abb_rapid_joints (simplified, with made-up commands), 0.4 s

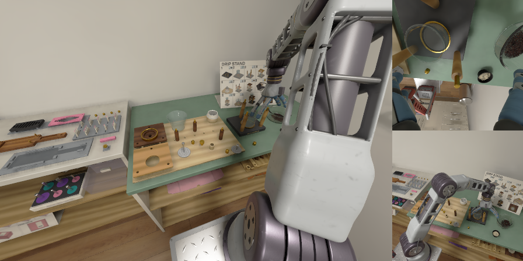R joints 36 34 90 -12 67 50, 730 -368 923, -26 -5 -97, 17 -99 0, 126, tips 18 -100 129, 18 102 129, -18 102 129, -18 -101 130. Torso joints 336. Head -18 43. Camera 315 164 1313, 70 -23 -68, -31 -95 0
MoveAbsJ [36.2,34.2,90.1,-11.8,66.6,49.8], v10, fine, tool0;
g_MoveTo 126.1;
Set_thumb [18.1,-100.2,128.9];
Set_index [18.4,102.1,129.1];
Set_middle [-18.4,101.9,128.9];
Set_ring [-18.4,-100.9,129.5];
Set_torso [335.8];
Set_head [-18.1,42.7];

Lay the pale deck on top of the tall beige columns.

MoveAbsJ [36.0,33.1,89.5,-11.7,68.4,49.5], v40, fine, tool0;
Set_thumb [18.1,-94.7,132.4];
Set_index [18.4,95.2,133.0];
Set_middle [-18.4,95.1,132.7];
Set_ring [-18.4,-94.9,133.0];
Set_head [-18.3,42.6];
